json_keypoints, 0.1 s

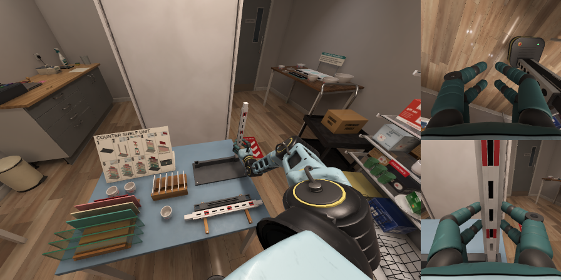R 514 -628 922, 88 -47 0, -47 -88 0, 26, tips 19 -21 130, 19 22 131, -19 22 131, -19 -21 131. L 205 499 1109, 0 0 -100, 0 -100 0, 12, tips 19 15 131, 19 -14 131, -19 -14 131, -19 14 131. Base. Head -40 40. Camera 116 -55 1510, 59 -49 -64, -64 -77 0
{"right": {"points": [408.1, -570.9, 921.8, 524.7, -607.5, 922.2, 502.8, -648.2, 922.1], "thumb": [18.7, -20.7, 130.3], "index": [18.6, 21.6, 130.9], "middle": [-18.6, 21.7, 130.8], "ring": [-18.6, -20.7, 130.6]}, "left": {"points": [204.9, 499.5, 1229.3, 204.6, 483.2, 1109.3, 204.5, 515.5, 1109.3], "thumb": [18.6, 14.5, 131.2], "index": [18.6, -13.9, 131.1], "middle": [-18.6, -13.9, 131.1], "ring": [-18.6, 14.2, 131.1]}, "base": [0.0, 0.0, 0.000], "head": [-0.697, 0.698]}

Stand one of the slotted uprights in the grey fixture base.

{"right": {"points": [407.8, -570.9, 904.0, 520.8, -614.2, 904.6, 505.9, -641.8, 904.5], "thumb": [18.7, 0.2, 121.4], "index": [18.6, -13.1, 113.3], "middle": [-18.6, -12.9, 113.1], "ring": [-18.6, 11.3, 114.2]}, "left": {"points": [205.0, 499.7, 1229.2, 204.8, 483.1, 1109.2, 204.7, 515.7, 1109.1], "thumb": [18.6, 14.7, 131.3], "index": [18.6, -13.9, 131.2], "middle": [-18.6, -13.9, 131.2], "ring": [-18.6, 14.6, 131.2]}, "base": [0.2, 0.0, 0.000]}
